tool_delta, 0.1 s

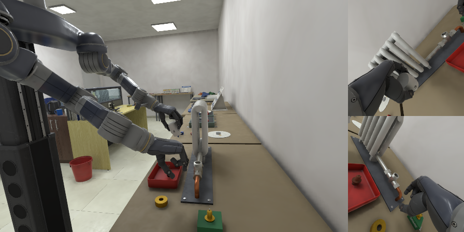R -4 273 522, 28 96 6, 89 -29 36, 16, tips 15 25 125, 15 69 125, 6 44 74, -10 40 66, -21 39 60. L -13 224 881, 34 94 2, -88 31 36, 40, tips 15 -19 124, 25 -74 126, 7 -74 125, -10 -43 56, -22 -42 51. Base. Camera 375, -1 19 98, 100 6 0

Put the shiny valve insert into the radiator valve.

R451506508511500509499t500500500i500500501m500500500r500500500l500500500 L500500500500500500485t502473493i498514497m500512496r500500500l501501501 B500500500
